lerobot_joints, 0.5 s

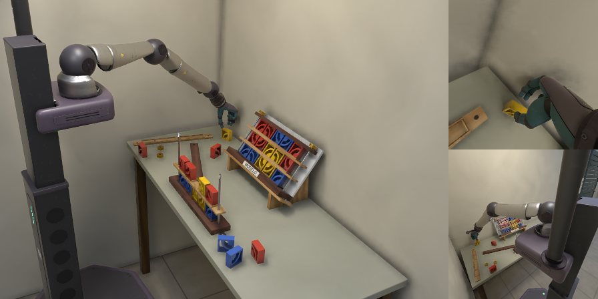R joints -19 95 -20 34 35 15 -13, 788 172 78, 3 0 -100, 99 16 3, 35, tips 15 22 125, 24 72 125, 6 72 125, -10 41 66, -22 39 59. Torso joints 888. Base. Camera -373 -1467 960, 51 73 -45, 83 -56 4
{"j1.pos": -18.7, "j2.pos": 95.1, "j3.pos": -19.7, "j4.pos": 33.9, "j5.pos": 34.6, "j6.pos": 14.8, "j7.pos": -12.6, "grip.pos": 36, "thumb_x.pos": 14.8, "thumb_y.pos": 22.0, "thumb_z.pos": 124.6, "index_x.pos": 23.6, "index_y.pos": 71.6, "index_z.pos": 125.5, "middle_x.pos": 6.4, "middle_y.pos": 71.9, "middle_z.pos": 125.2, "ring_x.pos": -9.8, "ring_y.pos": 40.5, "ring_z.pos": 65.7, "little_x.pos": -21.6, "little_y.pos": 39.3, "little_z.pos": 59.0, "t1.pos": 888.1, "forward.pos": 0.0, "left.pos": 0.0, "turn_left.pos": 0.0}

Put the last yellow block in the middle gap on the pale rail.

{"j1.pos": -18.1, "j2.pos": 96.7, "j3.pos": -19.3, "j4.pos": 32.0, "j5.pos": 34.4, "j6.pos": 14.9, "j7.pos": -13.1, "grip.pos": 36, "thumb_x.pos": 14.9, "thumb_y.pos": 22.0, "thumb_z.pos": 124.6, "index_x.pos": 23.6, "index_y.pos": 71.6, "index_z.pos": 125.4, "middle_x.pos": 6.3, "middle_y.pos": 72.4, "middle_z.pos": 125.2, "ring_x.pos": -9.8, "ring_y.pos": 40.6, "ring_z.pos": 65.8, "little_x.pos": -21.4, "little_y.pos": 39.3, "little_z.pos": 58.4, "t1.pos": 888.1, "forward.pos": 0.0, "left.pos": 0.0, "turn_left.pos": 0.0}
